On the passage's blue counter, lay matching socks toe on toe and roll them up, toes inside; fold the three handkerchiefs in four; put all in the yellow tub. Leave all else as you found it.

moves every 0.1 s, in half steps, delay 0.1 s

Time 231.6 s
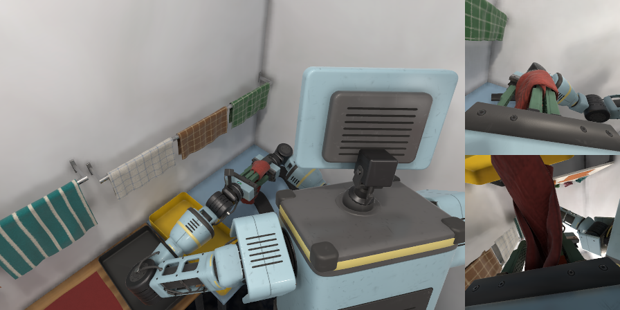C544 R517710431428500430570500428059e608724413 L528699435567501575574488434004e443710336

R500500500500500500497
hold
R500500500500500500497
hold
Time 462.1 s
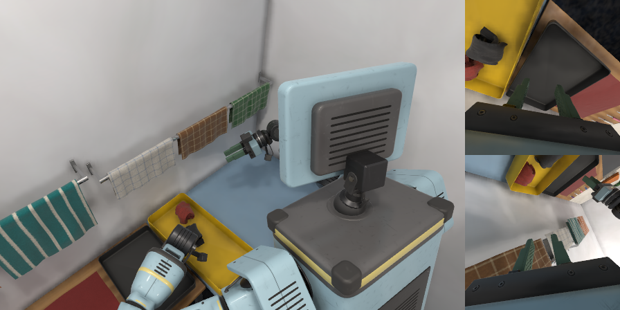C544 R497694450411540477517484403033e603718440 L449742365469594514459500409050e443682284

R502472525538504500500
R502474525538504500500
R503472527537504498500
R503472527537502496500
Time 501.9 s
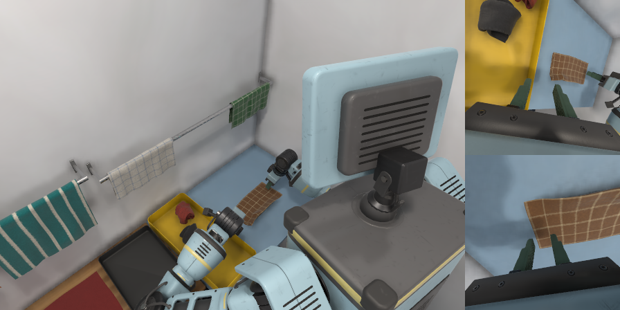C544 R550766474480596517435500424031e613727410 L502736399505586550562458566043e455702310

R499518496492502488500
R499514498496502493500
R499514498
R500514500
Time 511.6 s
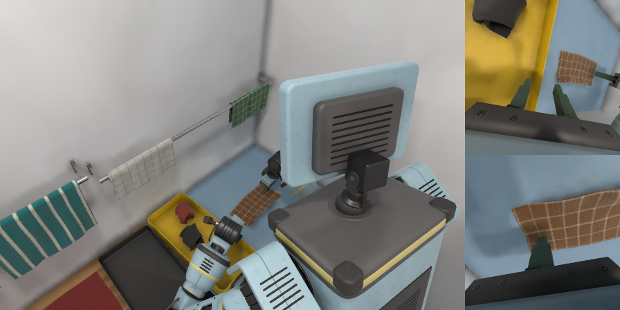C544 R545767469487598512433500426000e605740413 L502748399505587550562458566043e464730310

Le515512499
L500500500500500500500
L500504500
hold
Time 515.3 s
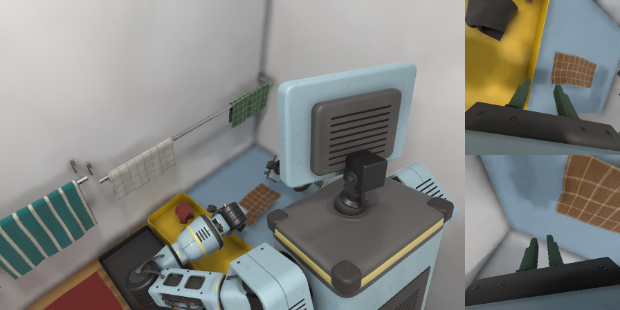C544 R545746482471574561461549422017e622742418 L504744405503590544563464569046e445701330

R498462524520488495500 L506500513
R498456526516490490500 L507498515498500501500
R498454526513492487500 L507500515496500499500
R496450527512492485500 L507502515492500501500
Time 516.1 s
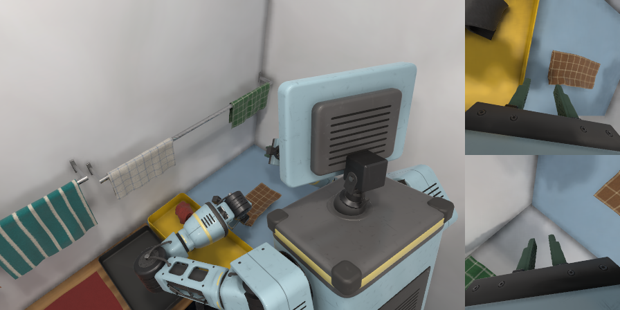C544 R544726493471563572482571432024e622733430 L508745412502593536564471571046e449701341

R492436532513490487500 L513506525492500501500
R494436532513490487503 L513508525492500501500
R494436532514490487500 L515510525492500503500
R494436534514492485500 L517510526492500503503
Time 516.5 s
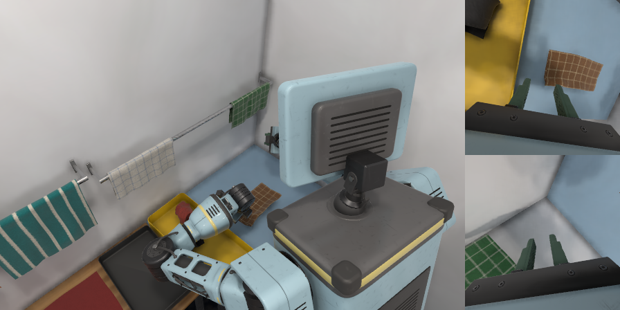C544 R543712500472558576494578438027e619725438 L511746417500595531564476573046e453702349

R494438534512492485500 L517510530492500503500
R494438532513490487500 L517512532492500501500
R496440531513490487500 L519514532492500501500
R498442530513490487503 L519514532492500503500e528496539
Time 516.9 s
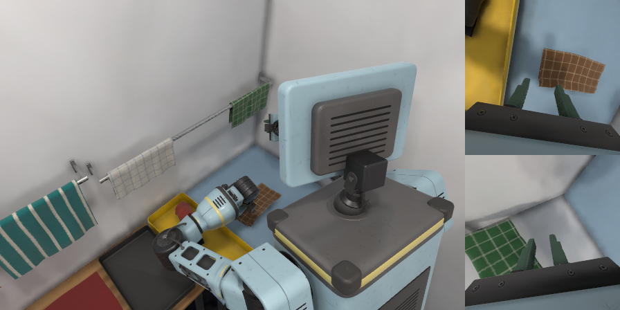C544 R541698507473554580506584446027e616716445 L514749424499597525564481575049e458702357

R498444530508492485500 L520516533492500503500
R498446530500494481500 L521516537492500503500
R498446530497494480500 L523518537492500503500
R500446530497492480500 L523518537492500501500
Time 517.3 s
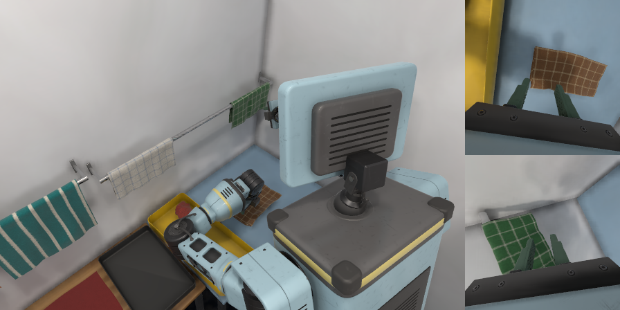C544 R541686513475555580520584449030e613706451 L519752431497598519564487576049e465702365

R500448530497492480500 L524518538494500500500
R500448530495494480503 L524518540494500502500
R499448528495494480500 L524520540492500503500
R500448530498494482500 L525522542492500503500
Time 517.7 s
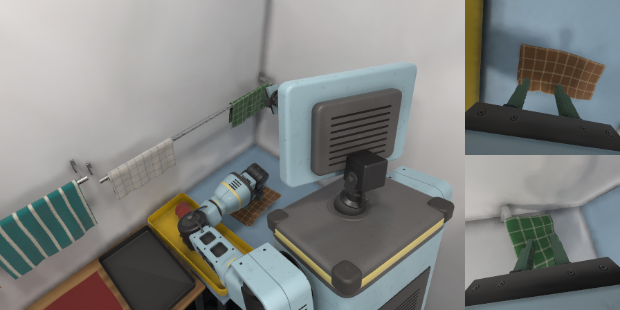C544 R541675520480560577535578448033e608693455 L524756439496599513564492576049e474703373

R500450530498494482500 L526522544494500502500
R500450530497494480500 L526522544494500502500
R501448529497492480500 L526522544492500501500
R503452527496494482500 L525522542492500501500
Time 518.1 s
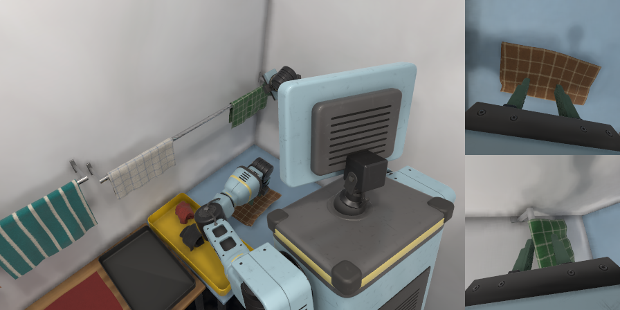C544 R541664526485564575548571449033e603678456 L529761449495600507564498577049e486703381

R501470516499496490500 L518514528
hold
hold
R500500500500500500500
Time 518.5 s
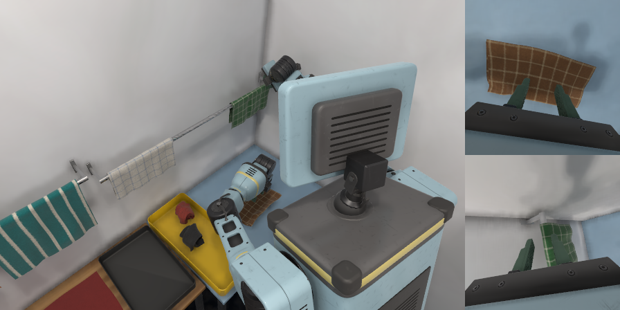C544 R541659529487566574554567449033e600669456 L532764453495600504564500577049e496702385

R500500500
hold
L500502500500500500503
L497512499
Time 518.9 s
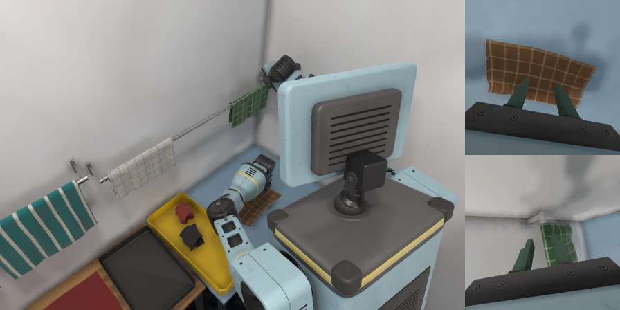C544 R541659529487566574554567449033e600669456 L532764453495600504564500577050e496702385

L496522499
L496526499e502504499
L498524501499502498500
L498520501
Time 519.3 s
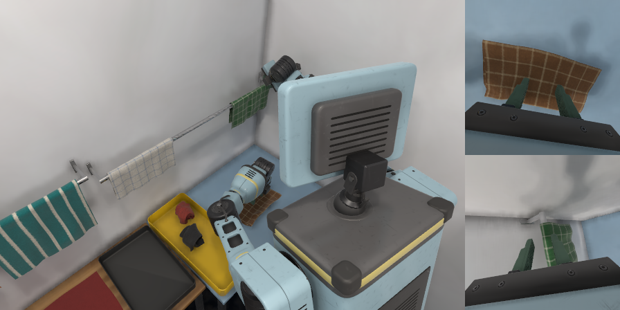C544 R541659529487566574554567449033e600669456 L531768453495600504564500577052e496703385

L499520498499500498500
L497516499
L500516500
L501514502
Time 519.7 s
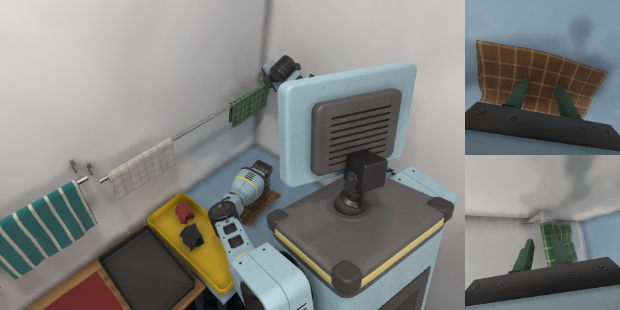C544 R541659529487566574554567449033e600669456 L531772453496600504565500576052e497704384

L500514500
L500512500
L500510500
L500510500
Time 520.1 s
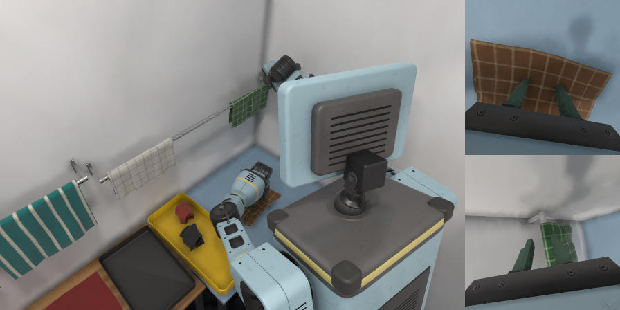C544 R541659529487566574554567449033e600669456 L531775453496600504565500576052e498705384

L500512500
hold
hold
L500510500
L500508500500500500496
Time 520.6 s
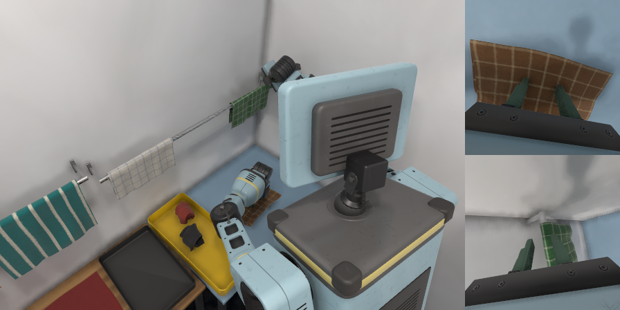C544 R541659529487566574554567449033e600669455 L531775453496600504565500576052e499705384

L499508498
L497508497500500500496
L496508495
L494508494500500500496
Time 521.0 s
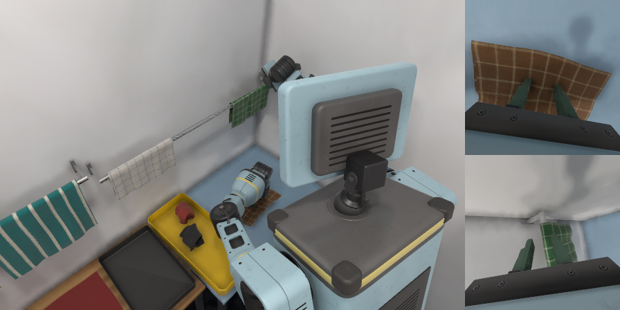C544 R541659529487566574554567449033e600669456 L531775453496600504565500576044e498706384

L493508492
L494508494498498501496
L493508492
L494508494500500500496
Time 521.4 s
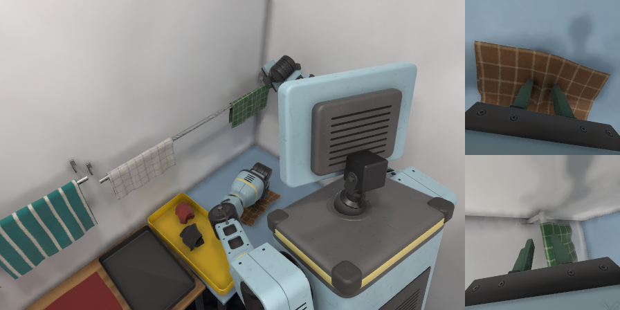C544 R541659529487566574554567449033e600669456 L530775452496600503565500576037e497706383

L493508492
L493508492500500500496
L491508492
L494508494498500501496
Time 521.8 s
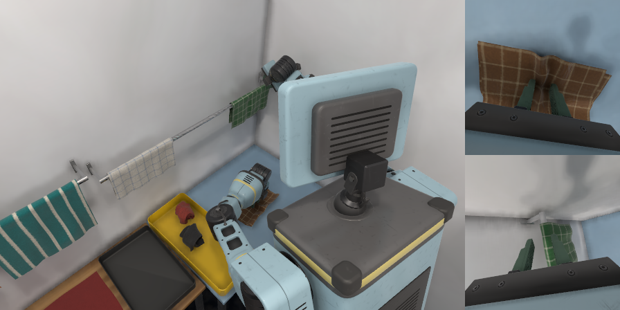C544 R541659529487566574554567449033e600669456 L529775451496600504565499576029e495706382

L494508494
L494508494500500500496
L493508492
L491508492498500501496
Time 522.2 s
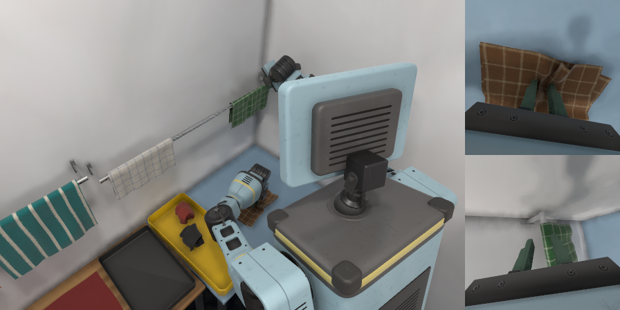C544 R541659529487566574554567449033e600669456 L529775450497600504565499576021e494707382

L491508492
L493508492498498501496
hold
L496508495501500502496
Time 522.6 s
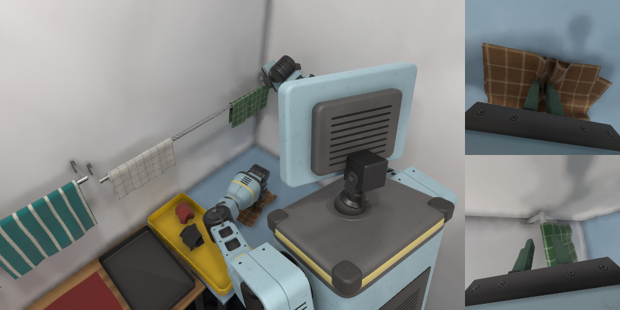C544 R541659529487566574554567449033e600669456 L528775449497600503565500576014e493707381

L496508495
L496508495498500501497
hold
L497508497500500500497
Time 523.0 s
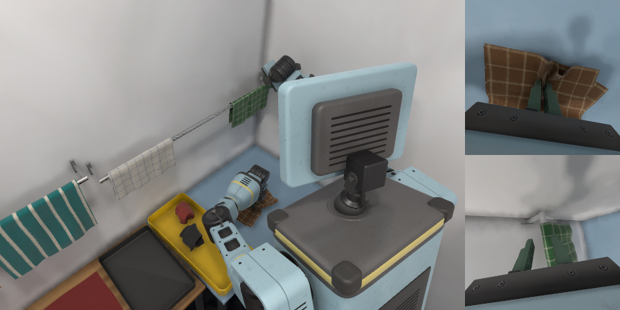C544 R541659529487566574554567449033e600669456 L527775449496600504565500576008e492707381

hold
hold
hold
L500508500498500501507
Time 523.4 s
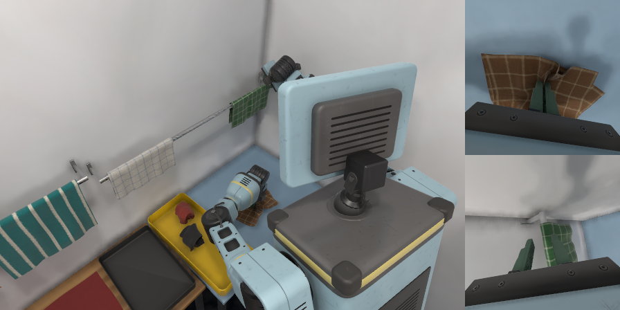C544 R541659529487566574554567449033e600669456 L527775449496600504565499576002e492707381

L500508500498500501511
L501508502
L501508502500498500505
L503508503
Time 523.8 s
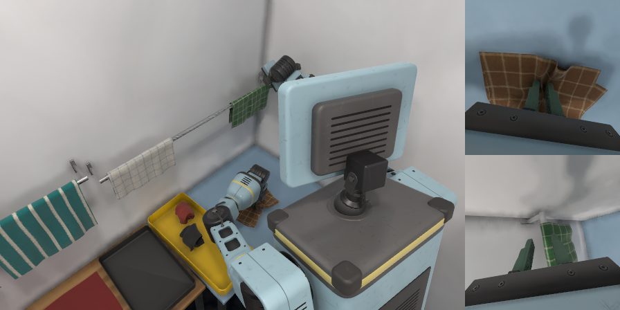C544 R541659529487566574554567449033e600669456 L528775449496600504565500576017e493707381

L503508503500500500505
L504508505
L504508505500500500506
L504508507
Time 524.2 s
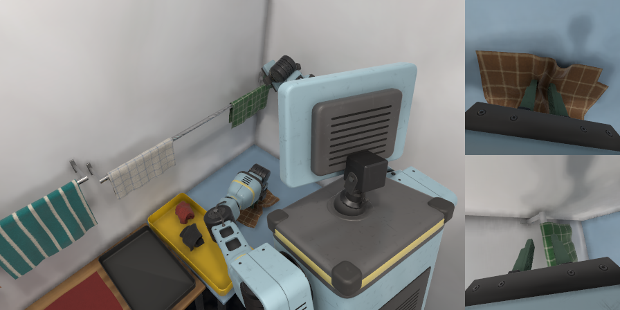C544 R541659529487566574554567449033e600669456 L528775450496600504565500576028e494707382

L504508505500500500505
L504508505
L504508505500500500505
L506508504
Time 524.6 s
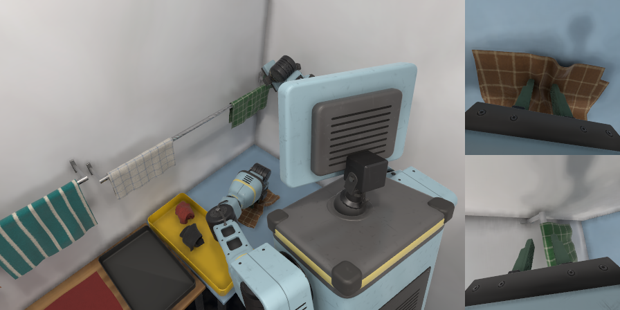C544 R541659529487566574554567449033e600669456 L529775451496600503565500576037e495706382

L504508505500500500505
L504508505
L504508505500498500505
L506508504
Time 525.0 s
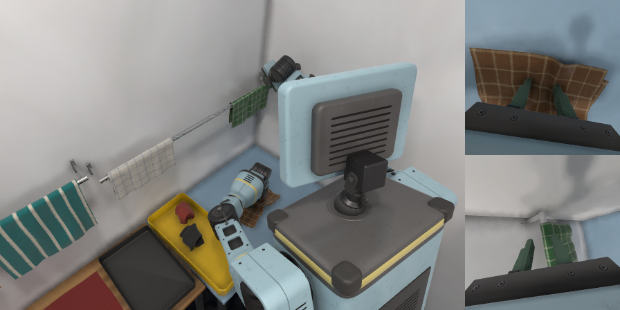C544 R541659529487566574554567449033e600669456 L530775452496600503565500576047e497706383

L504508505500500500504
L504508505
L503508503500500500504
L503508503
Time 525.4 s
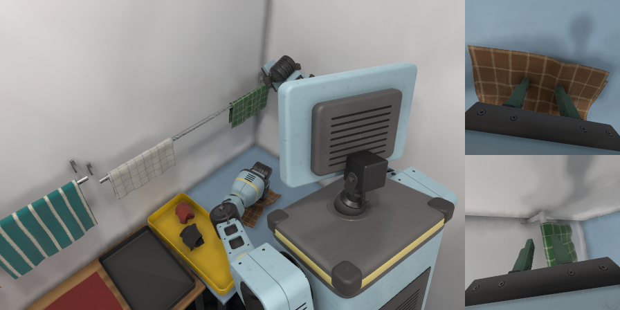C544 R541659529487566574554567449033e600669456 L531775453496600503565500576051e498706384

L503508503
hold
hold
hold
L499498498
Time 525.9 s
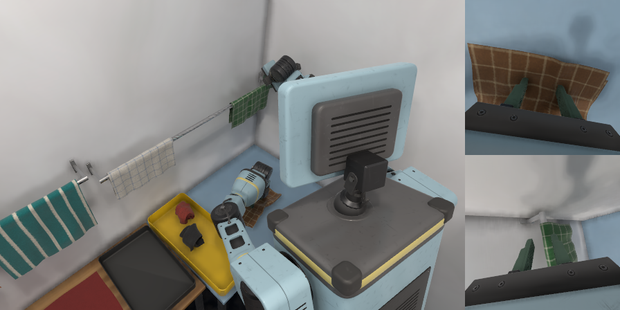C544 R541659529487566574554567449033e600669456 L531775453496600503565500576055e499706384

L499488498
L497478499
L495476497e484486501
L494478494e481486500
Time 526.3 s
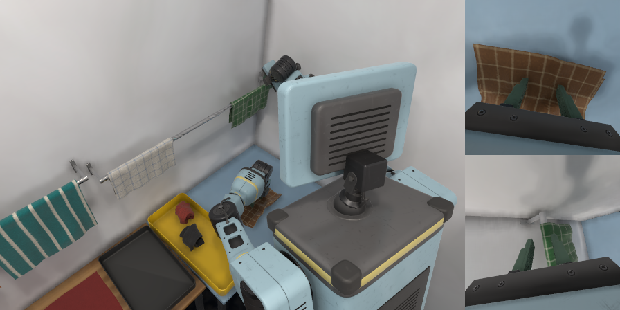C544 R541659529487566574554567449033e600669456 L531772453496600503565500576055e498705384

L493482492
L493484492
L492486490501498502500
L489486487
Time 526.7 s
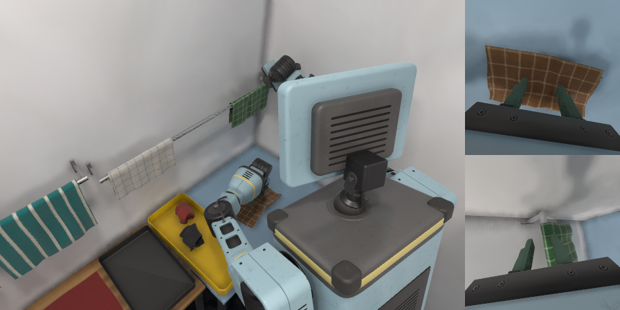C544 R541659529487566574554567449033e600669456 L529768451496600504565500576055e494703384

L484486484
L483486482
L482488479
L478488474
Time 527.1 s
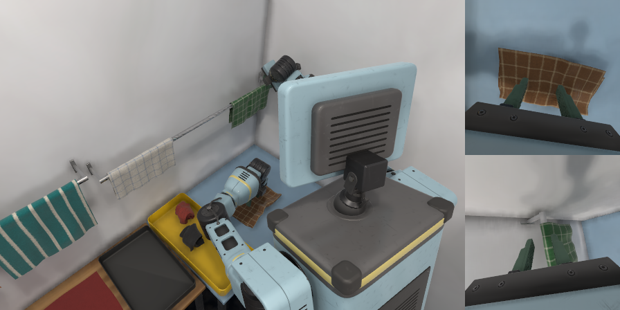C544 R541659529487566574554567449033e600669456 L527765449495600504564500577055e488703382

L476490472500498500500
L475490469
L472490467
L469492466
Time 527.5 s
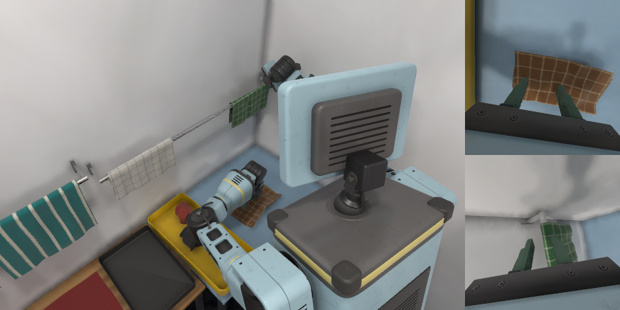C544 R541659529487566574554567449033e600669456 L521762442495600504564500577055e481703377

L469494464e459496474
L468494460501498502500
L468494462
L479498475
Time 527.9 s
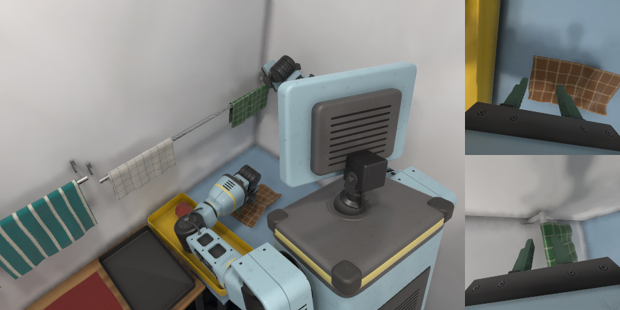C544 R541659529487566574554567449033e600669456 L514760434494600505563500578055e472703371

hold
hold
hold
hold
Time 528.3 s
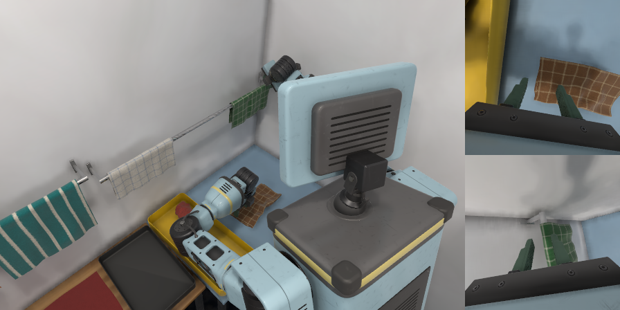C544 R541659529487566574554567449033e600669456 L513760432494600505563500578055e469703368

Re488508496
Re478516493
R498500501e471520489
Re470520487
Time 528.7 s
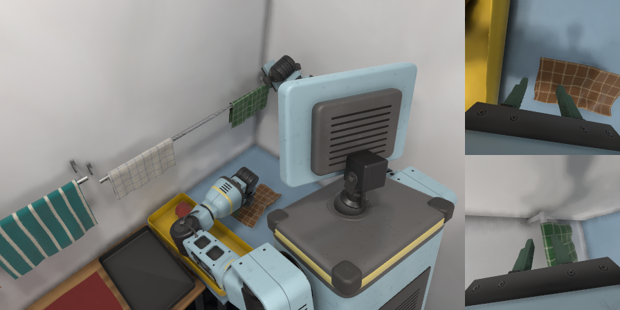C544 R541659529487566574554567449033e598671455 L512760432494600505563500578055e469703368

Re470518485
Re471516484
hold
hold
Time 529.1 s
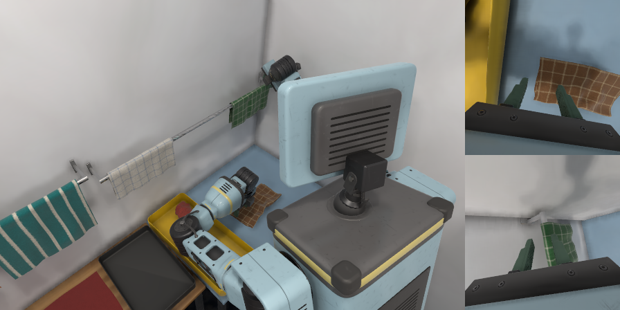C544 R541659529487566574554567449033e591675452 L512760432494600505563500578055e469703368

hold
R495526485501498502500e498536494 L503502497500510500500
R488554470501498504500 L507504496503518501500
R486570465499498504500 L507504496503522503500
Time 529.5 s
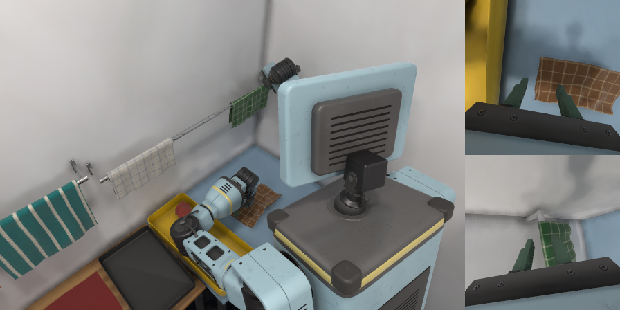C544 R540663527486566574554567450033e590678451 L513760432494600505567500575055e469703368

R488566464500496506500 L507502496503522503497
R492566463500496506500 L508502497503522503500
R494566464499496504500 L508504497503522503500
R496564463499496504500 L508502497503522503500
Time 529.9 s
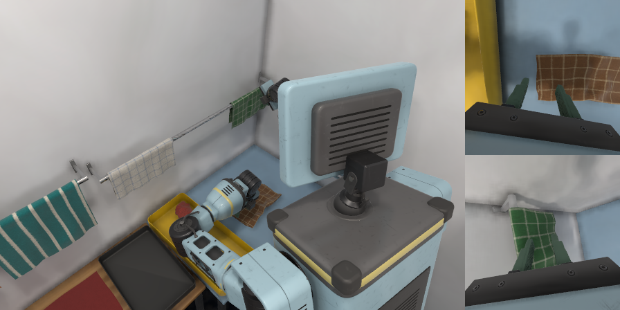C544 R538677519482565574552570451033e592694448 L514761431493599509578500563052e468703368

R496564463499496504500 L507502496501522502500
R498564463500498506500 L509502495501522502500
R500564464500498506500 L509504495503522503496
R502564463499496504500 L507504496503522503500e496492499
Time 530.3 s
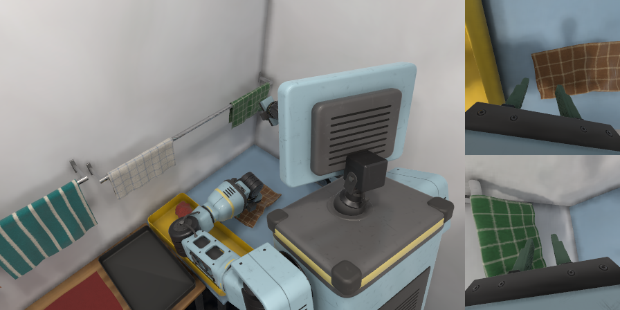C544 R537691511478564573550572453033e596708444 L516761430493599511587501549048e468703368

R502564463499496504500 L507504496503522501500
R505564465499496504500 L508502497503522501500
R507566464499496504500e524556464 L507504496503522503500
R509564465497498503500 L507502496503522503500
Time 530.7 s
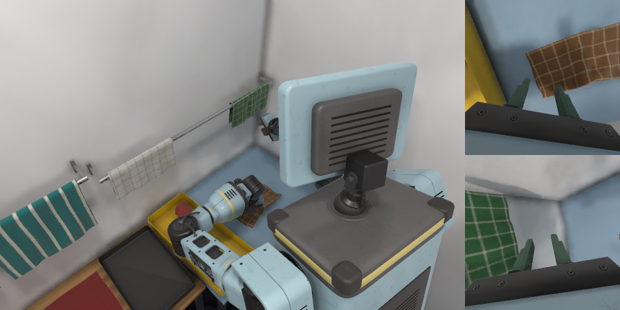C544 R538704504473563573549574454033e602720437 L518762429493599515594501534048e467702367

R511564463496498499500 L507502496503522503497
R514564461495498497500 L508502497503522503500
R518568460492498496500 L508504497501522502500
R521568457492496496500 L507504496501522502500
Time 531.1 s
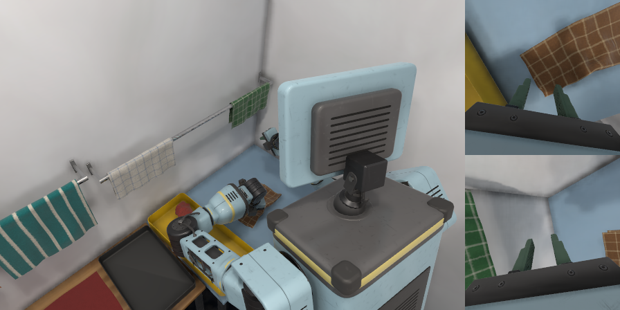C544 R540717497472565571550573453033e608731430 L519763428493598518598503520045e466701367

R523568456492496496500 L507502496503522503497
R523568456493498498500 L509502495503522503500
R523564456493498498500 L509504497503522503500
R524562458493498498500e534530457 L508504497503522501500e496492499
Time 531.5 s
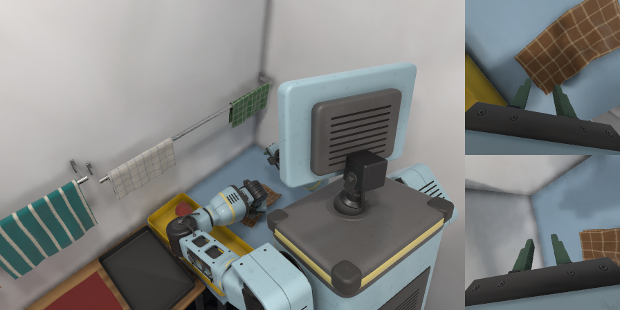C544 R545731487472569567553569450033e616738422 L521763428495598520600505504042e466701367

R523558461492498496500e532526457 L507502496503522501500e496490499
R521554461492496496500e532522464 L507502496503522503500
R519550464492496496500 L507504496503522503497
R519546468491498492500 L508504497503522503500
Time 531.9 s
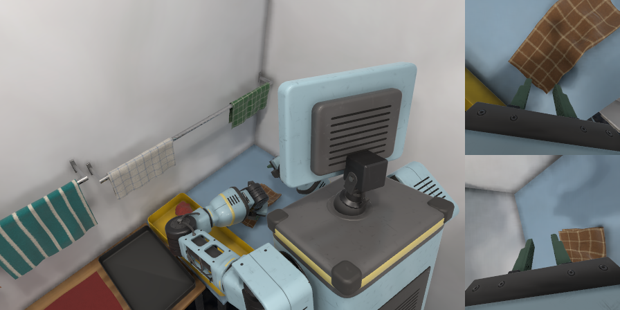C544 R550745478472574562556565448033e623744414 L523764427497597524599507485042e465699367

R515540470489500487500 L508502497503522503500
R515540470487500486500 L507504496503522501500
R515540470484500484500 L507502496503522501497
R514538472484500484500 L507502496501522504500
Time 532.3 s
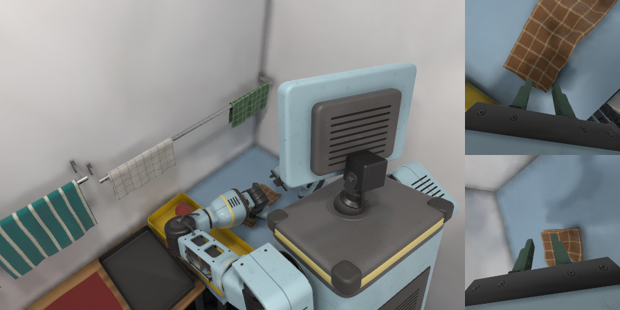C544 R554754471479581555561555443033e626746410 L524765426499597526595509469036e464699366

R513534475487500486500 L508502497501522504500
R513532477487500486500 L508504497503522501500
R513528477486500484500 L507504496503522501500
R511526477486500484500 L507504496503522503500
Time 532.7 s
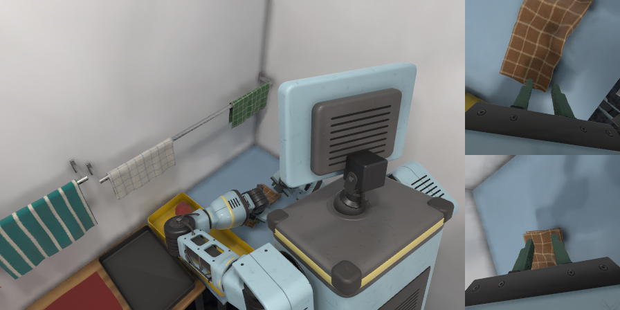C544 R557762466488588546566542438033e626746409 L526765425501596528588512454036e464698366

R510522480487500486500 L507502496503520503497e499490503
R506514487490500491500 L505502496501512502500
R503504497497500497500 L502500499500504500500
hold
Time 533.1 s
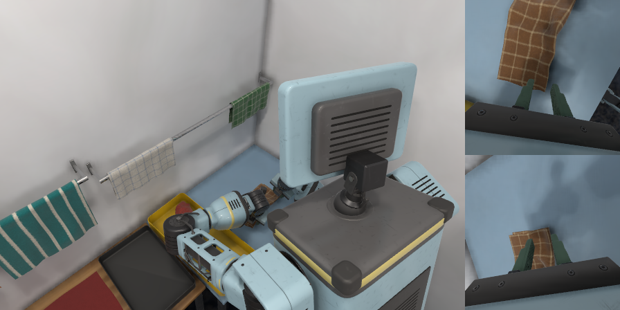C544 R558765462496592539570531435033e624746409 L527765424503596529582514445033e463697366

hold
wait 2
R501506502496502495500 L497510497499498496500
R499514504493504492503 L494520494496496493500
R499516503490504491500 L494524494495496491500
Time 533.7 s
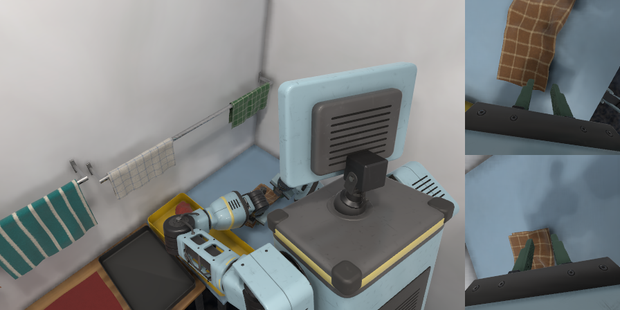C544 R559766463497592538570529434033e623746409 L527766424504596529582513445033e463698366

R501514502490504491500 L497522497496496493500
R501512502 L497520499
R500512500497502499500 L500516500499498498500
R499512498 L500514500
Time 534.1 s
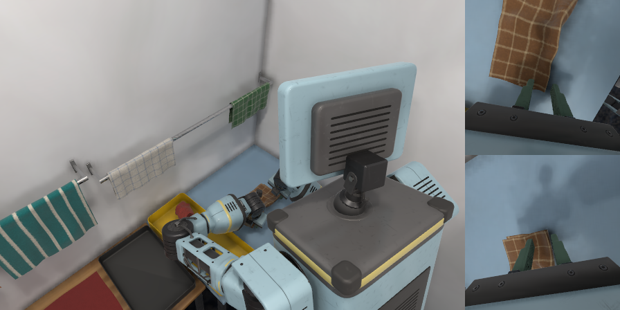C544 R558769463504594533569521431036e620745411 L526771423508596526584507447033e462700364

R500512500 L499512498
R500512500 L500512500
R500510500 L500510500
hold
